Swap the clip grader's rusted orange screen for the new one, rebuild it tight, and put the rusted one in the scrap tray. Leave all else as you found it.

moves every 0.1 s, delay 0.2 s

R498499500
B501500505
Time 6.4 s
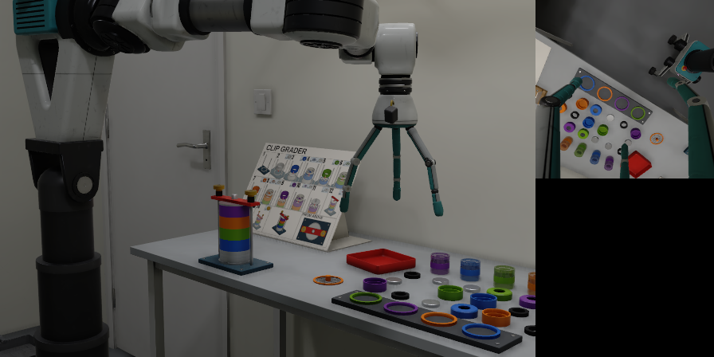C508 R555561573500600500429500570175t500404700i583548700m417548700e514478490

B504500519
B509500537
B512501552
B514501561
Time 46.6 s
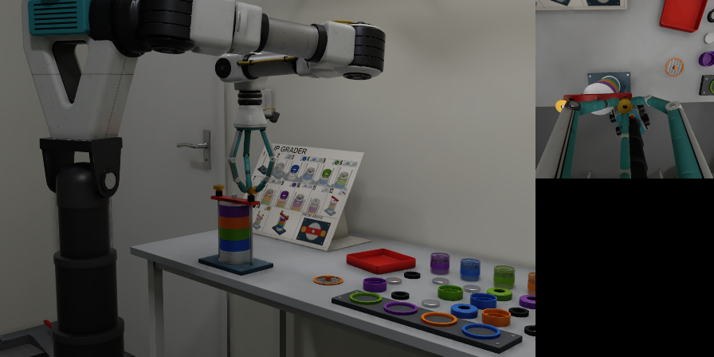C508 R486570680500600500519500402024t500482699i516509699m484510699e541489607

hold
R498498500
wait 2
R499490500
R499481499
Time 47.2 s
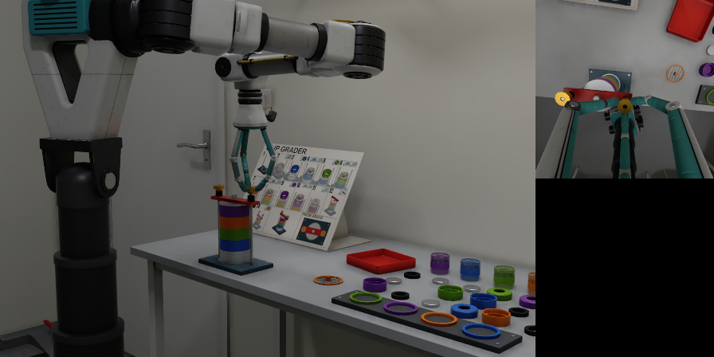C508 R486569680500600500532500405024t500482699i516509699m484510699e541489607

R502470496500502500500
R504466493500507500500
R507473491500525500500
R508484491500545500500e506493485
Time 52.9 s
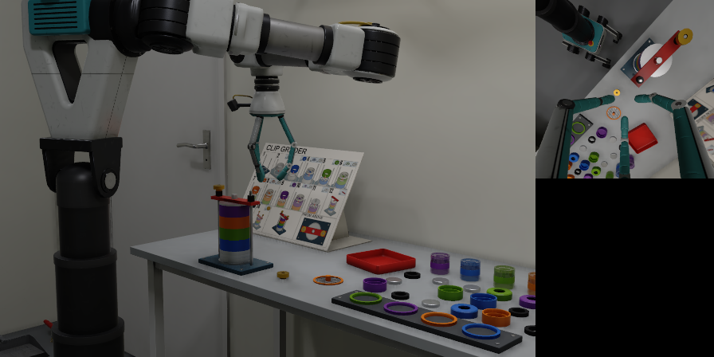C508 R495560672500600500560500580044t500472699i525514699m475514700e545491593

R449498549500556500500
R447499552501558500500
R448500550501555500500e464510555
R458506540501545500500e469508542
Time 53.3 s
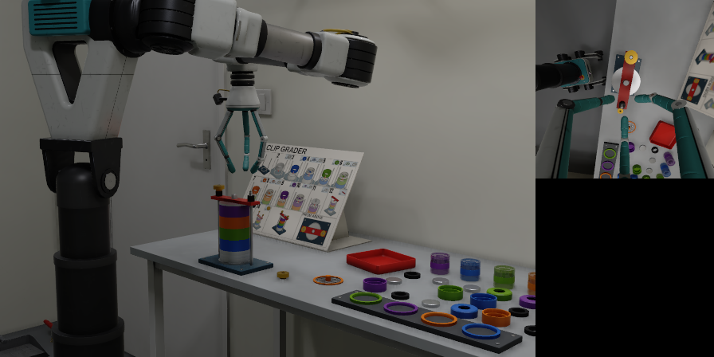C508 R480558688500600499595500531044t500472699i525514699m475514700e537494614

R470512528501533500500
R483516515501519500500
R492516506
R498511501
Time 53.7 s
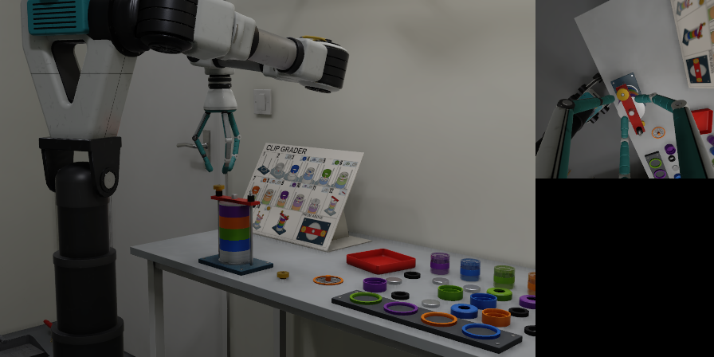C508 R466561701500600499598500481044t500472699i525514699m475514700e526497631

R499505499
hold
hold
hold
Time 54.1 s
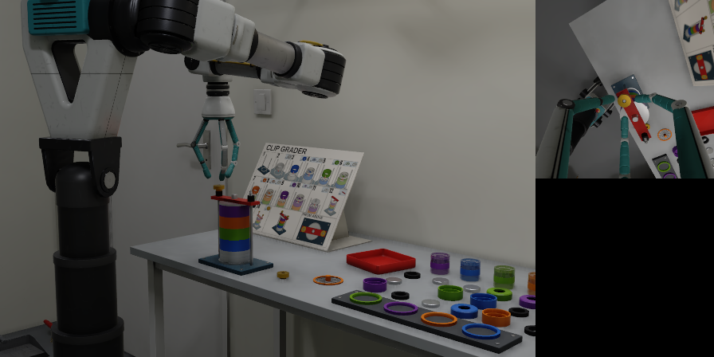C508 R466565702500600500597500477044t500472699i525514699m475514700e524500632

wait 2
R498506500
R497513500
R497518500
R498516500
R499511500
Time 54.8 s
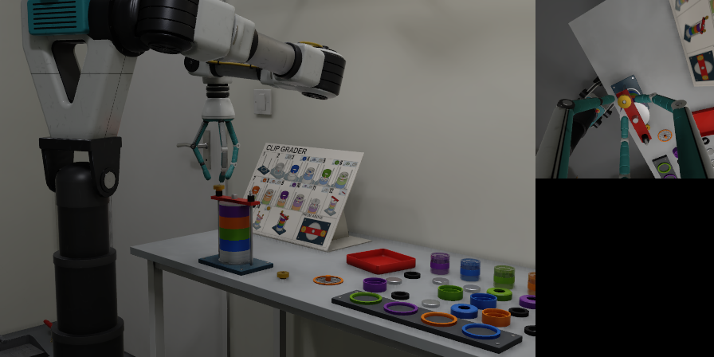C508 R466566702500600500597500477044t500472699i525514699m475514700e524501632

hold
hold
hold
hold
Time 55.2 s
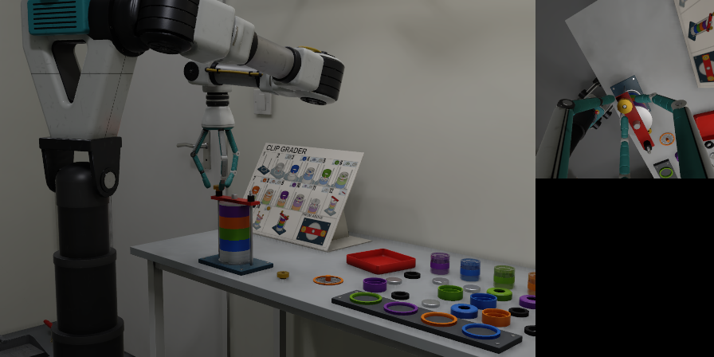C508 R465571702500600500597500477044t500472699i525514699m475514700e523503631

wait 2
Rt500505500i495497500m505497500
Rt500511500i490495500m510494500
Rt500511500i490494500m510494500
Rt500503500i496497499m505498499
Rt500505498i492495497m509495496
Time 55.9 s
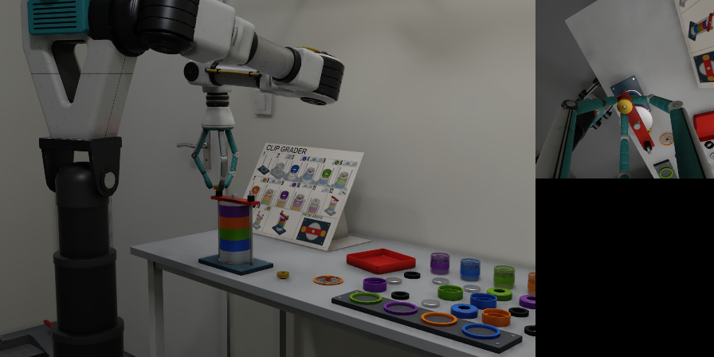C508 R465572702500600500597500477029t500479699i518511699m482510700e523503631

Rt500510496i487493495m514492494
R498499500500488500500m513492495
R498498500500467500500t500509497
R498498500500447500500e504487501
R498498499500436500500i489492496
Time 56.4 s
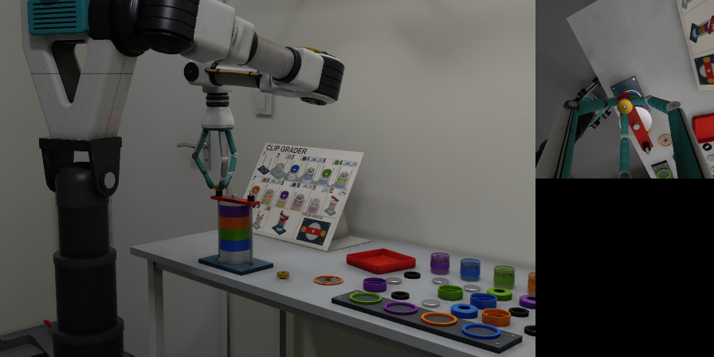C508 R465572702500600500599500484025t500481699i516510699m483509699e523503631

R499498499500433500500
R498498499500432500500
R499498499500432500500i490491496m514495496
R499498500500432500500e503487501
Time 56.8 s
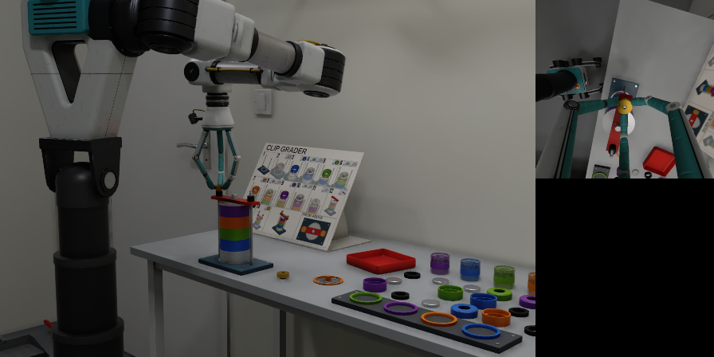C508 R465572702500600500589500545025t500481698i515510699m483508699e524499632

R499498500500432500500
R499498500500432499500t500506498i492493496m511495496
R498498500500432499500t500505498i494495497m509497497
R498498500500432499500t500505499
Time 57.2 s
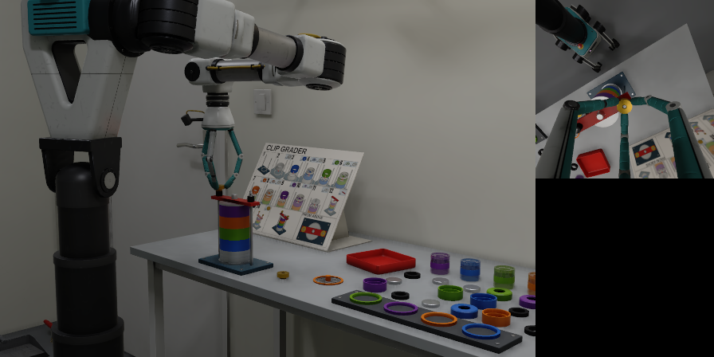C508 R465572702500600500520500598025t500481699i516509699m483509699e525495632

R498498499499433500500i493496498m508497498
R499498499499433500500e502490500
R499498499500432500500
R499498500500432500500
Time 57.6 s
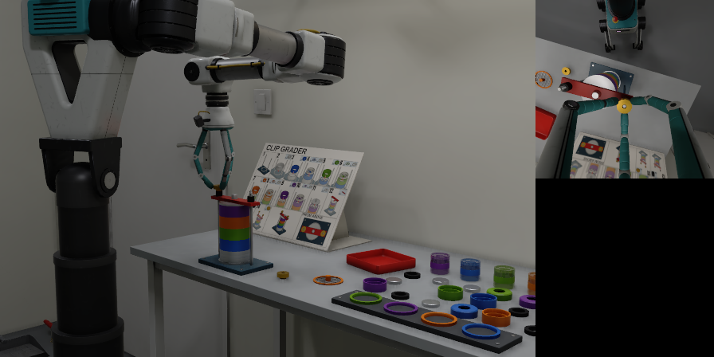C508 R465571702500600500443500582026t500480699i516509699m483509699e525493633

R498498500500432500500e501491501
R498498500500432499500
R498498500500432499500
R498498500500432500500
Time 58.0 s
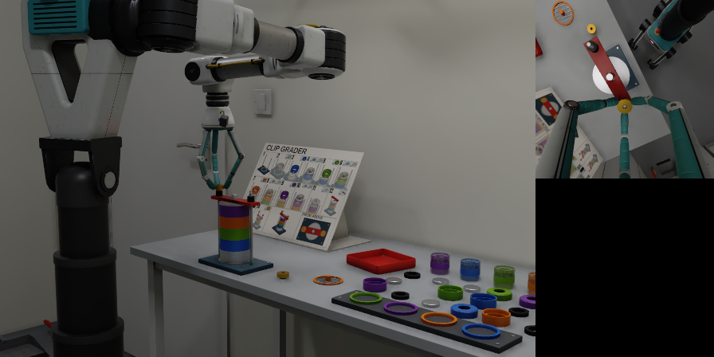C508 R465571702500600500401500517026t500481699i517510699m483509699e525490633

R499498500500432500500i493494497e501490501
R499498500500432500500
R499498499500432500500
R498498499500432500500
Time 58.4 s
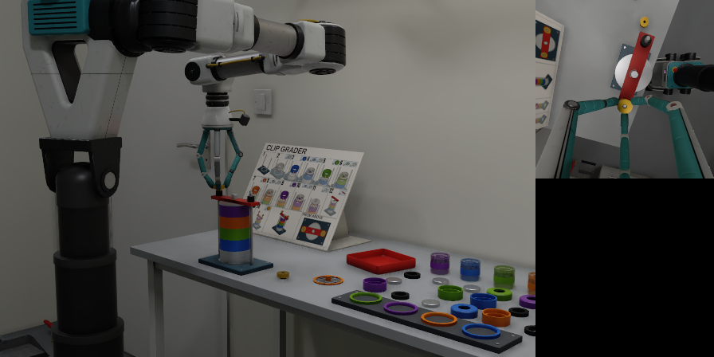C508 R465571702500600500420500440025t500481699i517510699m484509699e525487634

R499498499500432499500
R498498500500432499500e499492502
R498498500500444499500
R499498500500466500500
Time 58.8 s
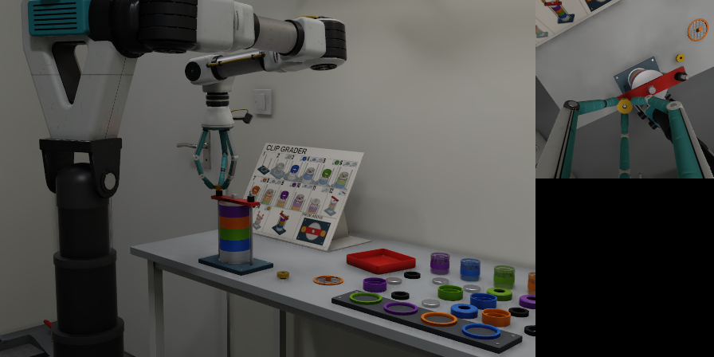C508 R465571702500600500487500401025t500481699i517510699m483509699e525485634

hold
R499498500500496500500
hold
hold
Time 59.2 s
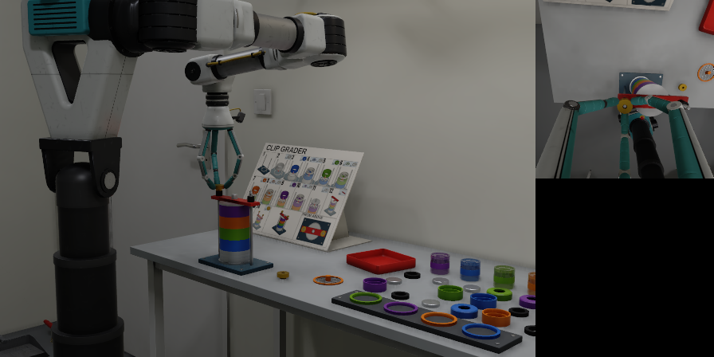C508 R465571702500600500527500404026t500481699i517510699m483509699e525483635

R499499500500502500500t500504499i494495498m506497498
R499499500500506500500t500501499i498498499m502499499
R499499499500523500500t500499500i501500500m499500500
R498498499500542500500t500498500i501501500m499500500
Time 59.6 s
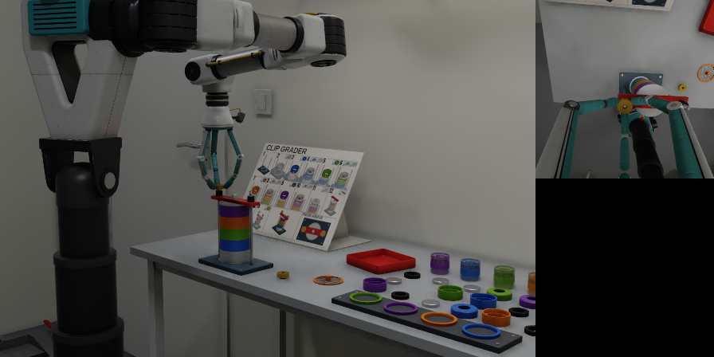C508 R465571702500600500527500404026t500481699i517510699m483509699e525483635

R498498499500558500500t500498500i502501500m499500500e502504497
R498499499500565500500t500498500i502502500m498501500
R499499500500567500500t500496500i503502500m496503500
R499500500500567500500i503502500
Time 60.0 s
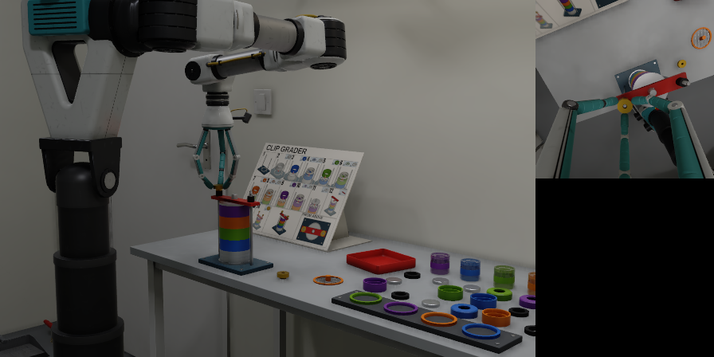C508 R465571702500600500487500401029t500479699i518511699m482510700e525484634

R499499500500568500500t500497501m497502500e500506499
R498499499500568499500
R498498499500568499500
R498499499500567500500
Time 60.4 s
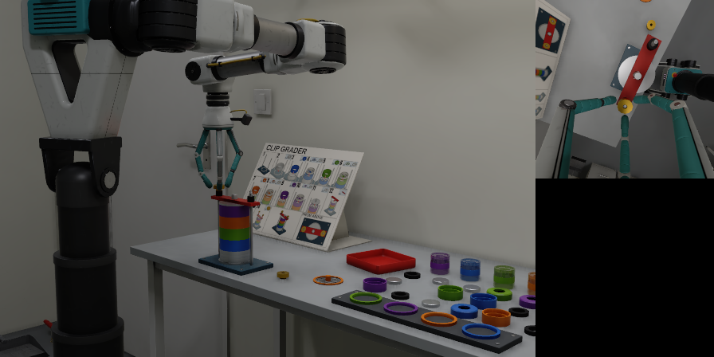C508 R466571702500600500414500448039t500475699i522513699m477513700e525487634

R499500499500568500500e501509497
R499500500500568500500
R498499500500568500500
R498499500500568500500e500508498
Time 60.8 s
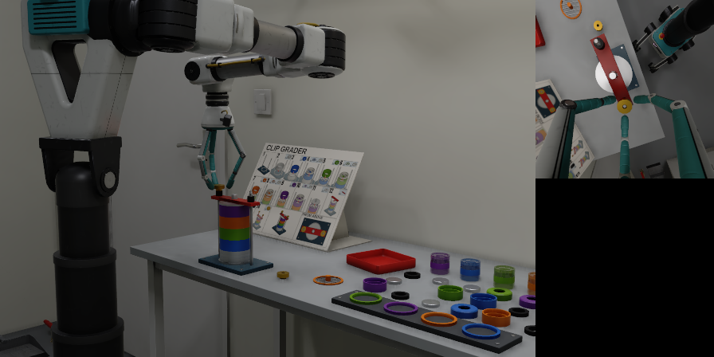C508 R465571702500600500403500526039t500474700i522513699m477513700e525489634

R498499499500568500500t500499500
R499498500501568500500
R499499499501567500500e501508497
R499499499500567500500
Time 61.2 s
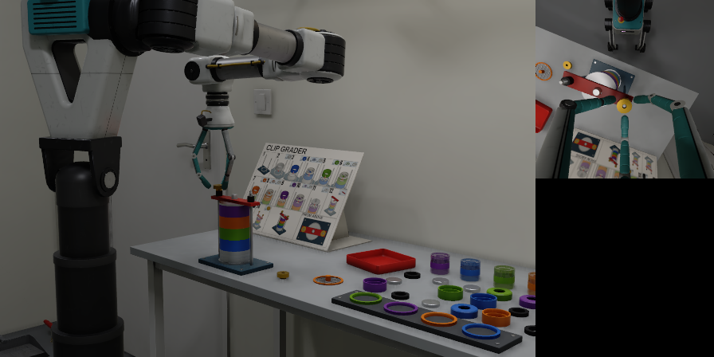C508 R465571702500600500443500582040t500474700i522513699m477513700e525492633

R499499500500568500500
R498499500500568500500
R498499499500568500500e499510498
R498499499500568500500
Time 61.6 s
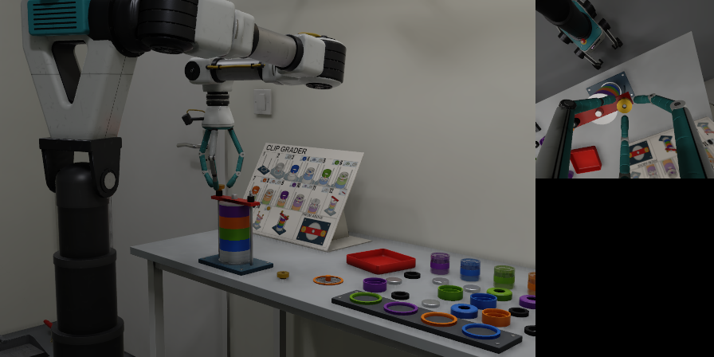C508 R465571702500600500529500596040t500473700i522513699m477513700e525495633

R499499499500568500500
R499499500500568500500e499510497
R499499500500567499500
R498499500500564499500
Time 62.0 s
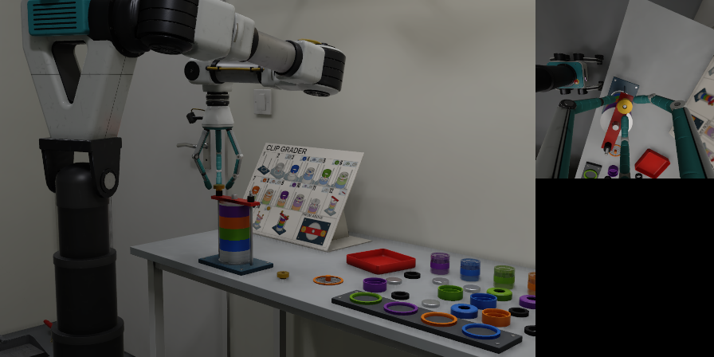C508 R465571702499600500589501545040t500473700i522513699m477513700e524499632

R498499499500545500500
R499499499501524500500
hold
hold
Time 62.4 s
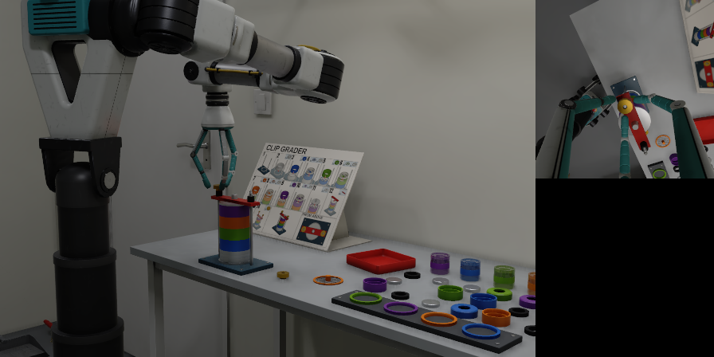C508 R465571702500600500598500481040t500473700i522513699m477513700e523502632

hold
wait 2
Rt500506500i496498501m505497500
Rt500511500i491495501m510494500
Rt500504499i496498499m505497499
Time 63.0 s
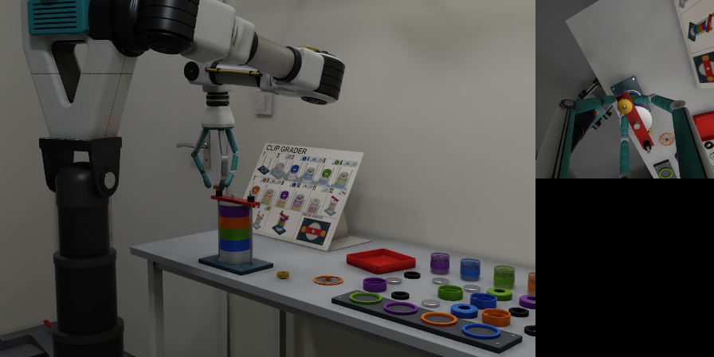C508 R465571702500600500597500477040t500473700i522513699m477513700e523503631

Rt500508498i490494497m510494497
Rt500510496i489493495m512493495
Rt500510497m512493496
R498498500500488500500
R498498500500467500500
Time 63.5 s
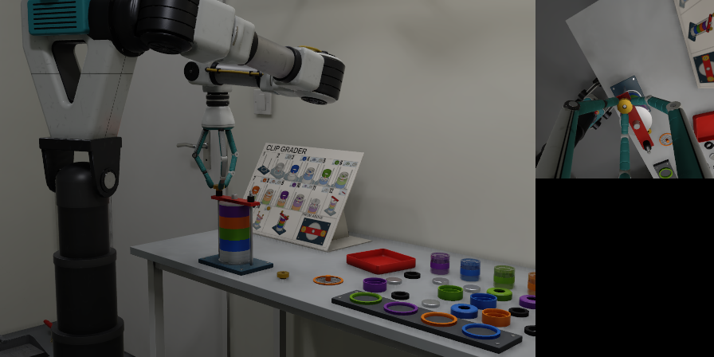C508 R465571702500600500597500478025t500481699i516510699m484510699e523503631

R498498500500448499500m512493496e503488502
R498498500500437499500i490493497
R499498500500433499500
R499498500499432500500
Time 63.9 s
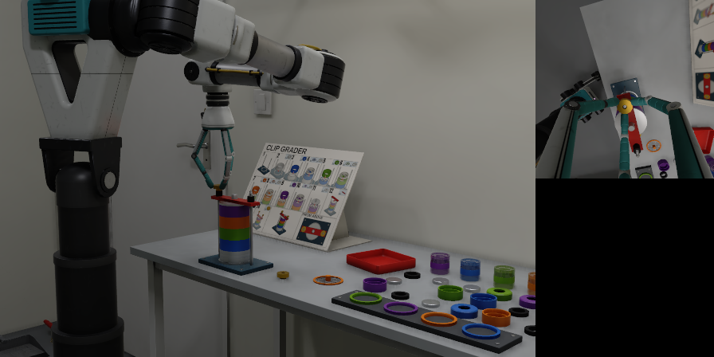C508 R465571702500600500600500508025t500482699i515510699m483509699e524501631

R499498499499432500500i490492496m514493495e503487501
R499498500499432500500
R499498500500432500500t500510497
R499498500500432500500i490492496
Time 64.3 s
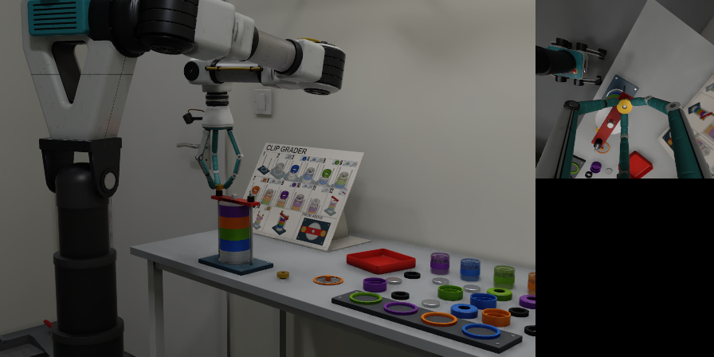C508 R465571702500600500564500576024t500482699i515510699m483509699e524497632

R499498499500432500500e502491500
R499498500500432500500
R498498500500432500500t500508498i491493497m512495496
R498498500500432500500t500507499i493494498m510496497e501488502
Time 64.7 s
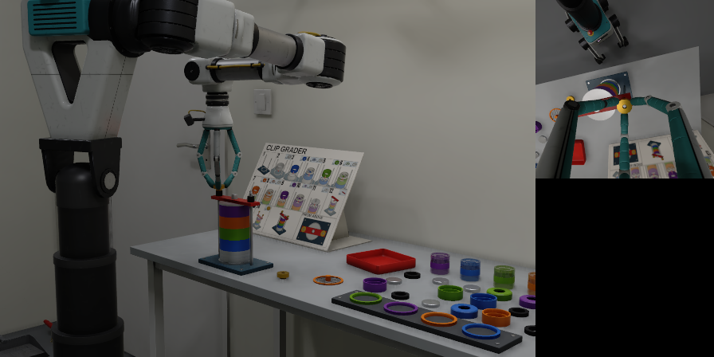C508 R465571702500600500490500599024t500481699i516510699m484509699e525494633

R498498500500432499500t500507498
R498498500500432499500
R498499499500433500500i492495497m509496497
R499499499500433500500
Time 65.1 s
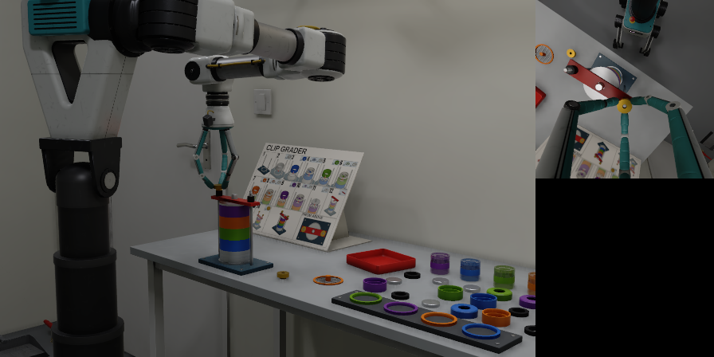C508 R465571702500600500421500562025t500481699i517509699m484509699e525490633

R499498500500432500500e501492500
R498498500500432499500
R498498500500432499500
R498499499500432499500
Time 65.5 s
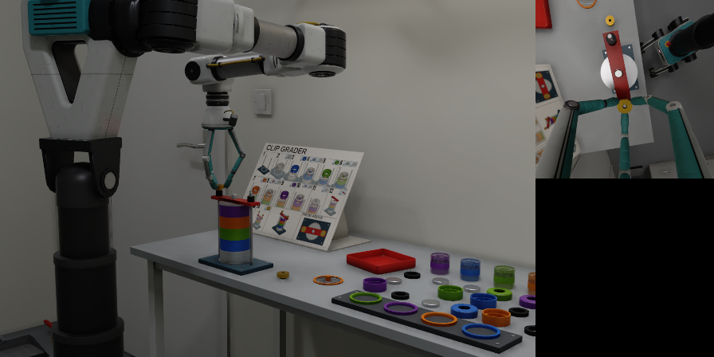C508 R465571702500600500401500487025t500481699i516510699m484509699e525488634

R499498499500432500500e501493500
R499498500500432500500
R499498500500432500500
R498498500500432500500
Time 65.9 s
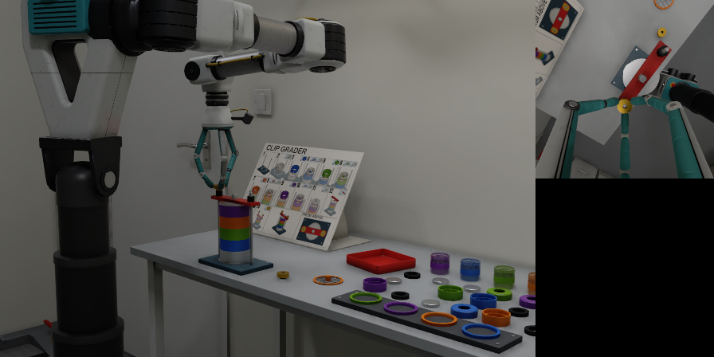C508 R465571702500600500441500419025t500481699i517510699m484510699e525485634

R498498499500444500500t500506499i492494497m509494497e500493501
R498498500500466500500
R498498500500485500500
hold
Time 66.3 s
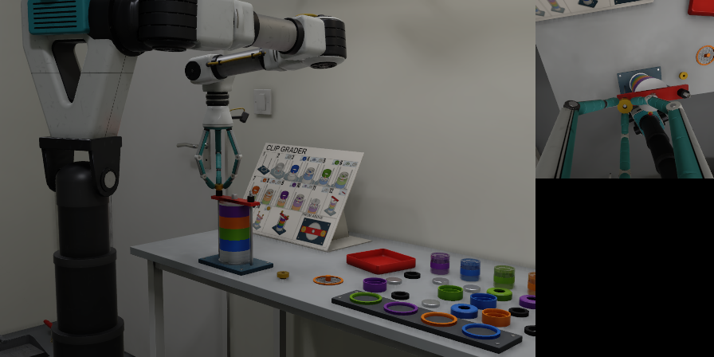C508 R465571702500600500514500401025t500481699i516510699m484510699e525483634

hold
Rt500508497i490492496m512493496
Rt500506498i492494497m509495497
R498499499500502499500t500502499i497498499m503498499
R499499499500506499500t500499500i501500500m499500500
